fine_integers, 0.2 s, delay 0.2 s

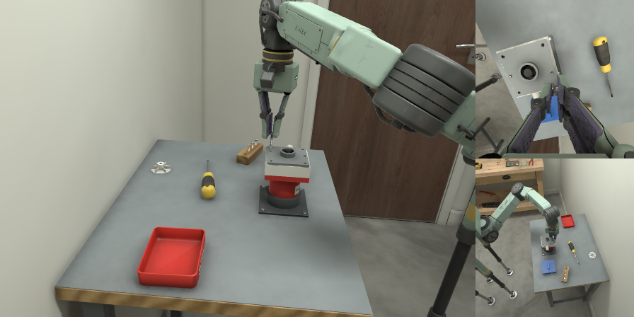R 642 -175 168, 0 1 -100, 91 -42 0, 8. Base. Camera 804 616 473, -10 -90 -43, -99 9 4
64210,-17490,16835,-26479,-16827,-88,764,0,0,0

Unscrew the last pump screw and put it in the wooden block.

65694,-24210,18740,-27384,-15376,-63,572,-8,6,0
